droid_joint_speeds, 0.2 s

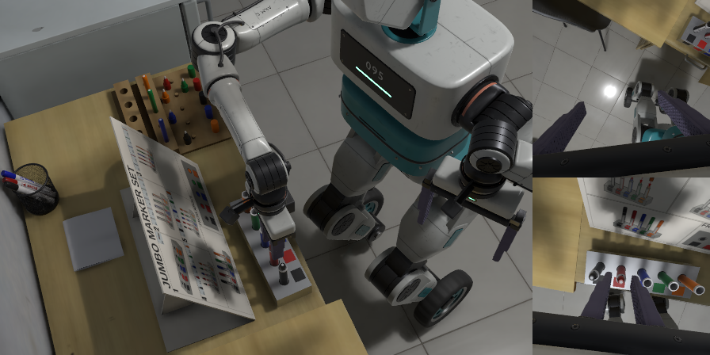R joints 97 2 -95 78 -83 86 -90, 455 57 115, 2 0 -100, -24 -97 -1, 34. L joints 160 79 -115 128 -51 115 -105, 249 330 306, 0 0 -100, 33 -94 0, 128. Torso joints 278. Base. Camera 820 625 1398, -30 -46 -84, -79 61 -6

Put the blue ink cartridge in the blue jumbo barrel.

[0.10, 0.03, 0.08, 0.01, 0.08, 0.10, -0.02, 0.74, 0.00, 0.00, 0.00, 0.00, 0.00, 0.00, 0.00, 0.00, 0.000, 0.000, 0.000, 0.00]
